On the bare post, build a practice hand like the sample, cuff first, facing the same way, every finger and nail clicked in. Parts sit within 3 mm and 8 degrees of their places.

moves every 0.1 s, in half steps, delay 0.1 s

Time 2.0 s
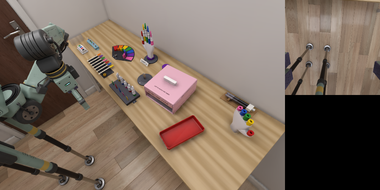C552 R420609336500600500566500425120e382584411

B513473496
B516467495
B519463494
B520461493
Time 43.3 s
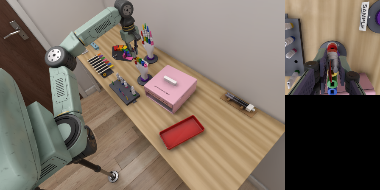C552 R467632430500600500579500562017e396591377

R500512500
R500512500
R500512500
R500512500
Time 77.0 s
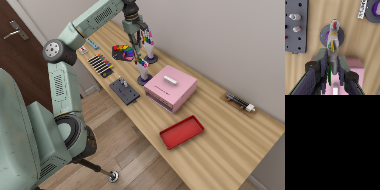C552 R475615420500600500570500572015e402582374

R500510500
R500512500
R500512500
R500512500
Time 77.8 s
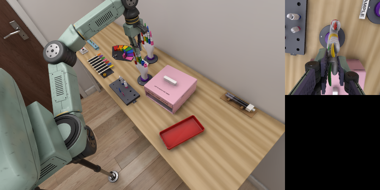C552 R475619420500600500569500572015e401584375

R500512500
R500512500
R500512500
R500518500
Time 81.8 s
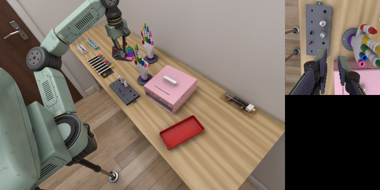C552 R454614406496600498575504567015e382586369

R424606447493506504500e414536454
R449604464495504503500
R475606481
R492602491498502501500e479522490
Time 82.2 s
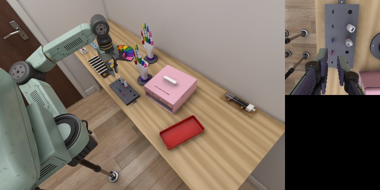C552 R439634395494600496578508562015e364593360

R499590498e487506492
R497574499e491510497
R500552500
R500530500
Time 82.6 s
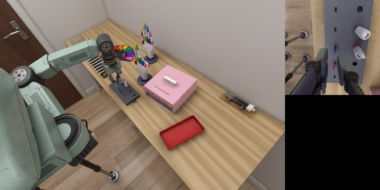C552 R438653394493600495578509562015e361598359

hold
hold
R500500500
hold
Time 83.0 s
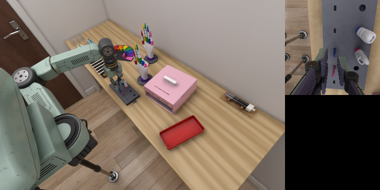C552 R438657394493600495578509562015e360599359

R500502500
R500506500
R500516500
R500530500
R500536500
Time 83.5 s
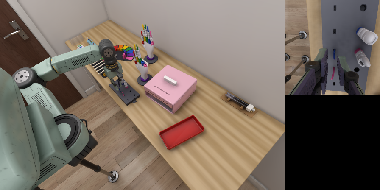C552 R438660394493600495578509562015e360600359

R500532500
R500520500
hold
hold
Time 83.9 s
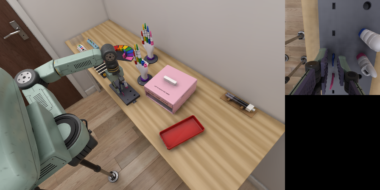C552 R438665394493600495578509562015e360603360

R500500500500500500485
hold
hold
hold
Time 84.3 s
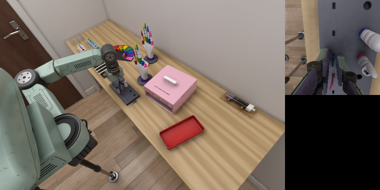C552 R438665394493600495578509562008e360603360

hold
hold
hold
hold
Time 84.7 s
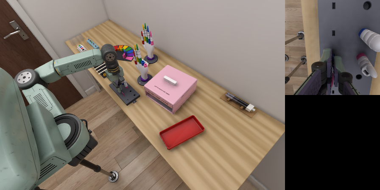C552 R438665394493600495578509562001e360603360

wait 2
R498484501500494500500
R499462503500486500500
R501430504500468500500
R502406506500446500500
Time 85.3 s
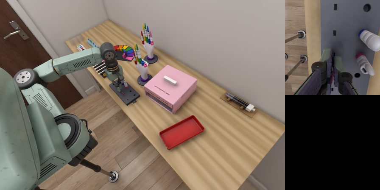C552 R438662394493600495576509565001e360601359

R504408509500426500500
R504424514500410500500
R505456518500406500500e507476493
R506482523500404500500e502494499
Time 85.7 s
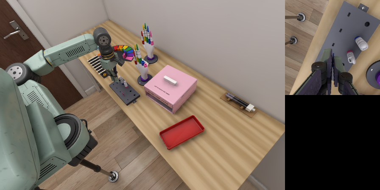C552 R438644396497600492536508593001e362590356

R507498524500404500500e502504503
R506500527500404500500e502508506
R507500529502404499500e502504503
R507500529502404499500e500512507
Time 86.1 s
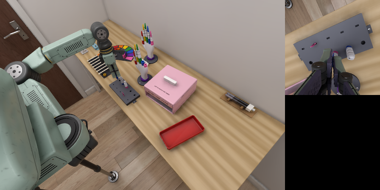C552 R439642401502600492468509594001e363590357

R506500527500402500500e499504503
R504502524500404500500e499506503
R503500519501404502500e500502500
R504502517500406500500e499498498
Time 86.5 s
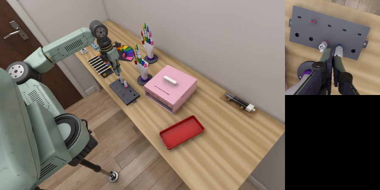C552 R441642407507600495416509553001e363591358

R503506512500416500500e497508502
R502512511502430499500e497512502
R502520506502454499500
R499524503500476500500
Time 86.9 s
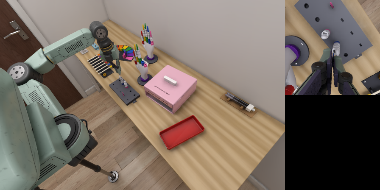C552 R441643410509600500400509496001e363592358

R500518500
R500508500500496500500
hold
hold
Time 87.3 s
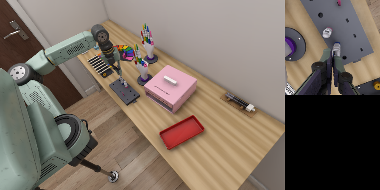C552 R442646410509600501402509485001e362593358

hold
R500502500
R500506500
R500510500
R500512500
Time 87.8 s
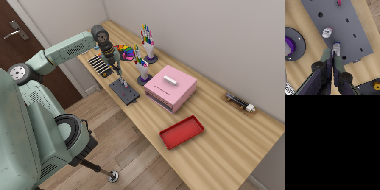C552 R441647410509600501402509485001e362593358

R500512500
R500512500
hold
R500506500
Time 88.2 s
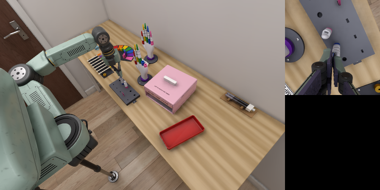C552 R441649410509600501402509485001e362594358

R500506500
R500510500
R500512500
R500516500
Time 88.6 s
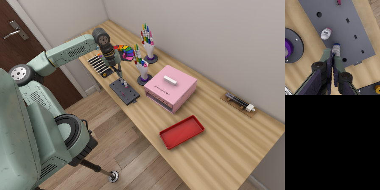C552 R441650410509600502402509485001e362595358

R500520500
R500524500
R502528499
R501502502
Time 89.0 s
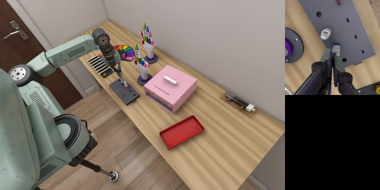C552 R441650410509600502402509485001e362595358

hold
hold
hold
hold
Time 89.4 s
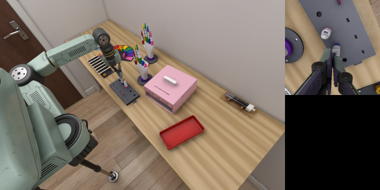C552 R441651410509600501402509485001e362595358

hold
R501500497500500500518
hold
R500498500
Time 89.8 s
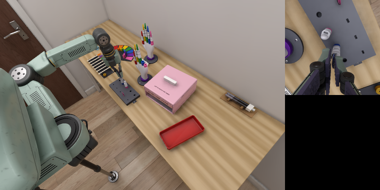C552 R442651410508600501402509485009e362595358

hold
hold
hold
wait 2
R497502499498500511500
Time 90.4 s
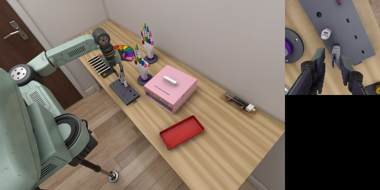C552 R441650410509600502402509485024e362594358

R494504499497500517500
R497510499497494514500
R497518499499486506500
R500530500501480502500
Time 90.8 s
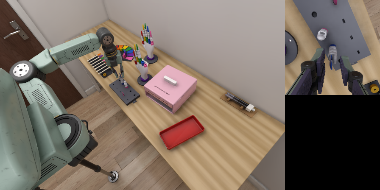C552 R441652410500600500402500482024e365592360

R500540500500476500500
R500536500500482500500
R500526500
R500512500500498500500
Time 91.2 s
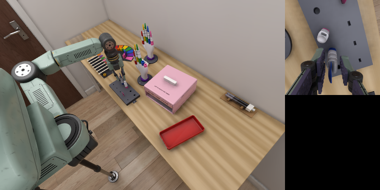C552 R441659410500600500405500469024e365593361

R500504500
hold
R500500500500500500476
hold
hold
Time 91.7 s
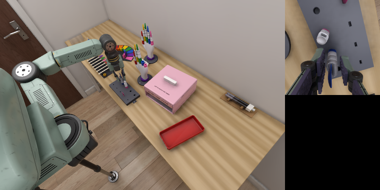C552 R441660410500600500405500468024e365594361

hold
hold
hold
hold
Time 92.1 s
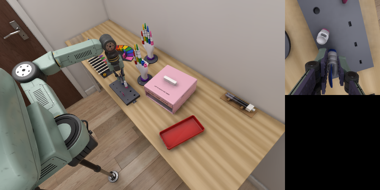C552 R441660410500600500405500468015e365594361

hold
R500484500
R502464499500504500500
R506428498500516500500e505482497
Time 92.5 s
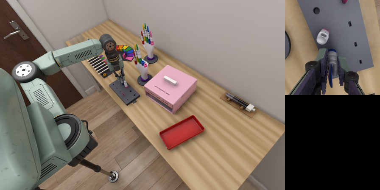C552 R441659410500600500405500468015e365594361

R512402497500534500500e509498506
R521380496500558500500e519496514
R530374494500576500500
R540368492500590500500
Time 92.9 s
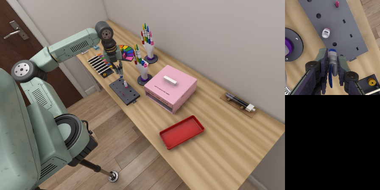C552 R443641409500600500400500490015e367592362

R548374489498594501500e561474529
R557376491498598501500e575480536
R562386495500596500500e585478537
R562412499500596500500e581476528
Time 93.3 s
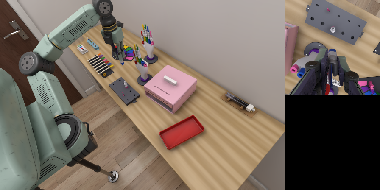C552 R452614408500600500415500553015e379586367

R564440503501598502500e573470516
R563472508501598502500e564478513
R562490514502596499500e558488514
R555500521501596497500e553498515
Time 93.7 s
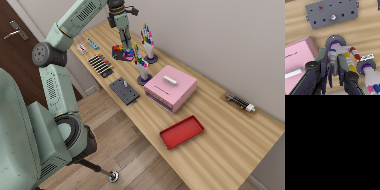C552 R465600408499600500468500595015e394581371

R547506524500596500500e549502513
R538520525500594500500e540514517
R529536522502586499500
R518558517502568499500
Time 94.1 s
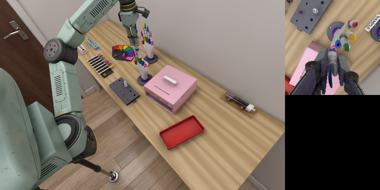C552 R475602413500600499534501594015e405582375

R512572511500548500500e490534514
R506562506500526500500e483514504
R501542502e484504498
R500518500
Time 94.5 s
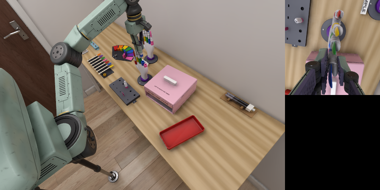C552 R478615415500600500566500575015e404588377

R500506500
hold
hold
R498502501500502500500
R498504501
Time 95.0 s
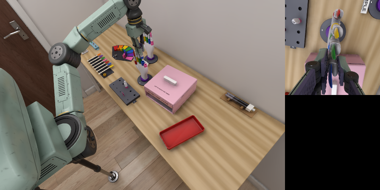C552 R478617415500600500567500574015e403588377

R498508501500502500500
R498510501
R498512501
R500512500
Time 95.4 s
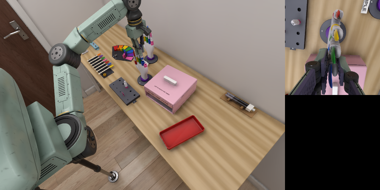C552 R478619416500600500568500574015e402589377

R502512499
R500512500
R500512500
R500512500
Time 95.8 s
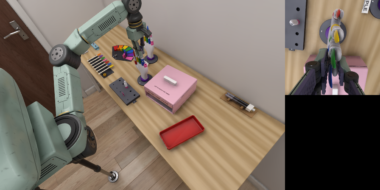C552 R478621415500600500568500574015e402590378

R500512500
R500512500
R500512500
R500514500
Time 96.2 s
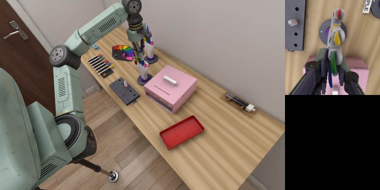C552 R478623415500600500568500574015e401591378

R500518500
R501522502
R501526502
R501532502
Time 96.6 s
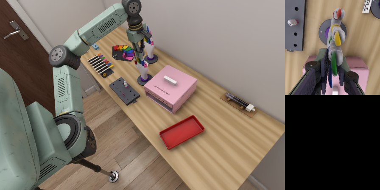C552 R478624415500600501568499574014e401591378

R501536502
R502504503
hold
hold
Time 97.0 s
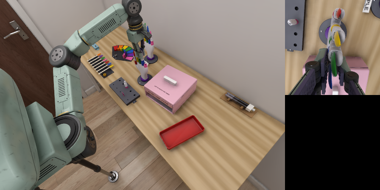C552 R478624415500600500568500574015e401592378

R499502498
hold
hold
R500500500500500500500
hold
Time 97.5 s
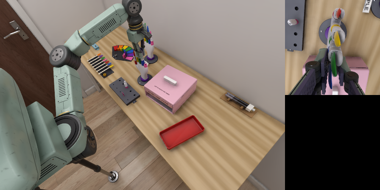C552 R478624415500600500568500574014e401592378

hold
hold
R500500500500500500511
hold
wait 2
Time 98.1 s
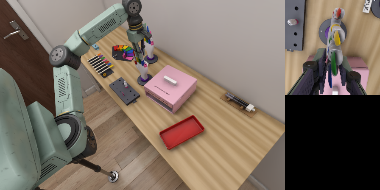C552 R478624415500600500568500574023e401592378

hold
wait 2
R500488500
R498472501
R500442500
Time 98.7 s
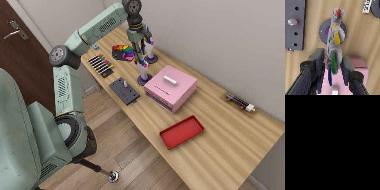C552 R478622415500600500568500574026e401591378

R500412500
R498406497500488500500
R491422494499472503500
R487456487498448501500
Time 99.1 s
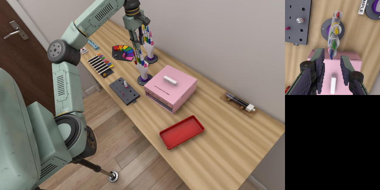C552 R477606415500600500564500577026e405584376

R479482483498426501500
R470498477498412501500
R464500468498406501489e456500488
R458502463497400499500e450518497
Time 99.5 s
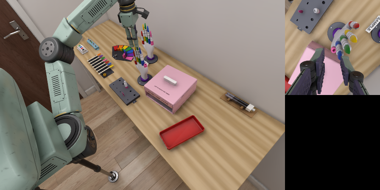C552 R473602411500600499516501599026e402578372

R454506461496398498500e444530499
R453524459494402499500e436534495
R452546457494400499500e427528484
R452574457496400498500
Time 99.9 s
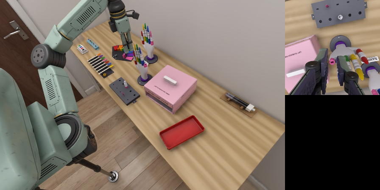C552 R464605403502600498448503585015e390583371

R453594459496402498500
R451610459496400498500
R452612460498400497500
R456612462498402497500
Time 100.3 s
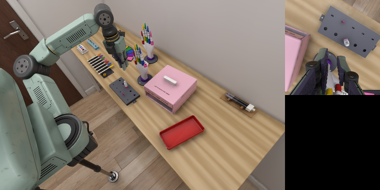C552 R454625394505600499405505531015e372587363

R459610465498402497500e437534460
R467606472501406497500e448544472
R474602476501410497500e460534476
R482580483499430498500
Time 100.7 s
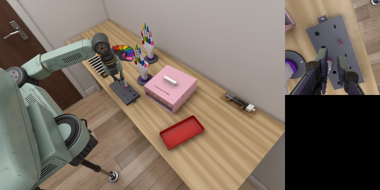C552 R446648388507600503407508465015e358593354

R488552489499454498500
R492526496500476500500
hold
hold
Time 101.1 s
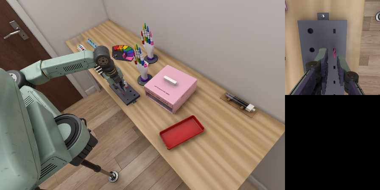C552 R444657385507600505421508439015e355595351

hold
R503502501
R503510501
R500524500
R500536500
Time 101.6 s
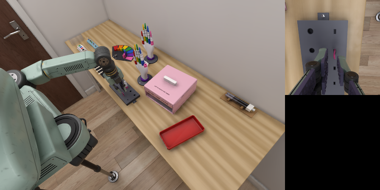C552 R444659386507600505421508439015e355595352

R500534500
R502526499
R500514500
R500506500
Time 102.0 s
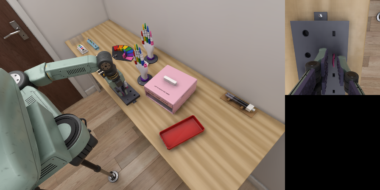C552 R444665385506600505421508439015e355597353

hold
R500498500502500499485
hold
R500500500500500500500
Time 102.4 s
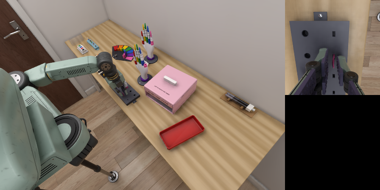C552 R444665386507600505421509439011e355598353

hold
hold
hold
R500484500500504500500
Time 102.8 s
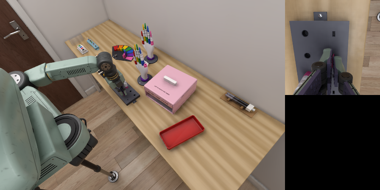C552 R444665385507600505421508439001e355598353

R501462502500514500500
R502432506500534500500
R502414511500556500500
R503424515500576500500
